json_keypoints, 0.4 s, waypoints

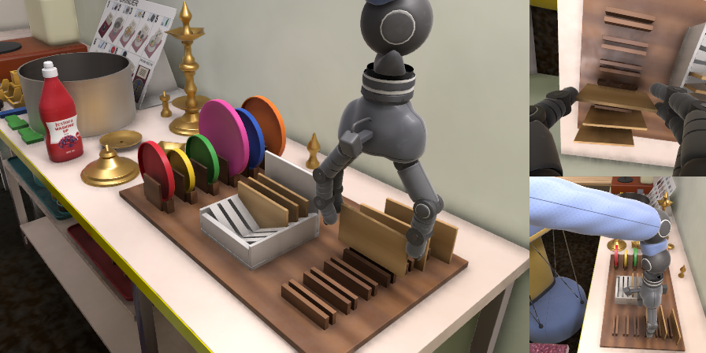R 824 -127 98, 0 0 -100, -59 81 0, 106, tips 0 -68 177, 15 55 178, -15 66 178. Camera 580 -655 471, 16 87 -47, 98 -18 0
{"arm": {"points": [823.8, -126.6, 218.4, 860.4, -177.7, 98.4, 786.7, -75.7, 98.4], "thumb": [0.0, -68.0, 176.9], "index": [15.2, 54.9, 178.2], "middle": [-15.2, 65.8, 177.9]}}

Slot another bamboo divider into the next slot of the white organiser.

{"arm": {"points": [780.3, -87.1, 278.4, 812.5, -132.9, 158.7, 747.0, -43.4, 158.2], "thumb": [0.0, -60.5, 177.2], "index": [15.2, 53.4, 178.2], "middle": [-15.2, 54.5, 178.1]}}
